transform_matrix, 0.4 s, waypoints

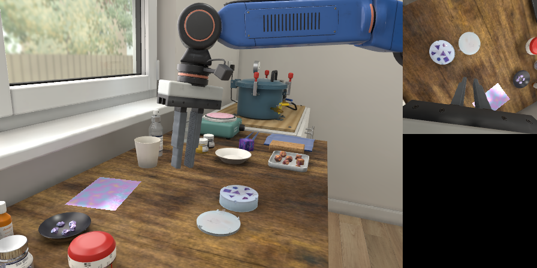R 534 671 89, -5 12 -99, -18 98 12, 21. Camera -45 887 314, 88 -39 -26, -40 -92 4
matrix: -0.983 -0.178 -0.046 0.534 -0.183 0.976 0.115 0.671 0.025 0.122 -0.992 0.089; gripper: 0.021

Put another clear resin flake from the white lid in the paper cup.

matrix: -0.812 -0.584 -0.003 0.435 -0.584 0.812 0.001 0.659 0.002 0.003 -1.000 0.050
